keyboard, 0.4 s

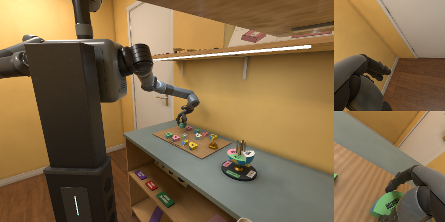R 117 424 1205, 0 100 -8, -50 7 86, 76, tips 16 27 125, 27 86 125, 6 153 101, -16 86 122. L -756 32 1134, 1 100 0, -6 0 -100, 96, tips 17 13 122, 29 -106 123, 6 -107 125, -18 -107 121. Base. Camera 495, 0 25 97, 100 1 0

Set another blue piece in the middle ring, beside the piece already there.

R> x15
